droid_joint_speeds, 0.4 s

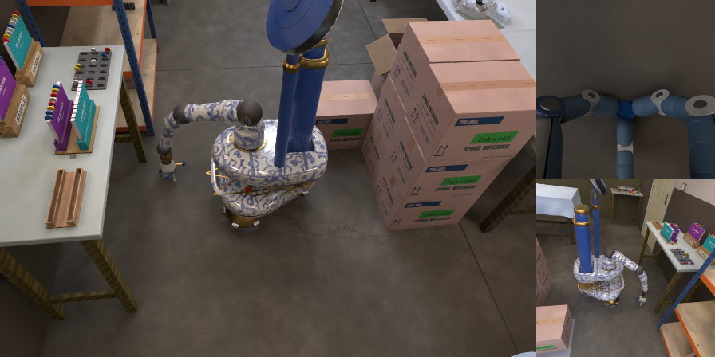R joints 25 104 2 57 -7 19 -79, 480 -181 0, -1 0 -100, 50 87 0, 17, tips 0 -17 132, 15 8 132, -15 8 132. Torso joints 101. Base. Camera 207 1260 1915, -12 -58 -80, -99 12 6

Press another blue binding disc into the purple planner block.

[0.00, -0.11, 0.00, 0.15, 0.00, -0.04, 0.01, 0.98, 0.000, 0.000, 0.000, -0.003, -0.001, 0.002, 0.002, 0.001, 0.002, 0.000, 0.000, 0.000, 0.000]
